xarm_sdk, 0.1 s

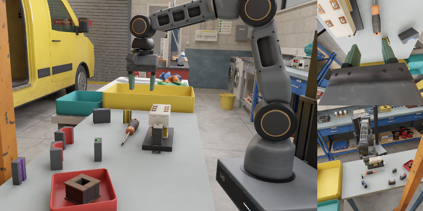R 428 -187 152, 0 1 -100, 97 -26 0, 56. Base. Camera 535 723 298, -17 -96 -22, -98 17 4
arm.set_servo_cartesian([427.9, -187.5, 152.2, -179.8, -0.5, 74.8])
arm.set_gripper_position(503)
base.move(0.0, 0.0, 0.0)

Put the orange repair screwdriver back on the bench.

arm.set_servo_cartesian([405.9, -178.2, 173.2, -179.6, -0.6, 74.8])
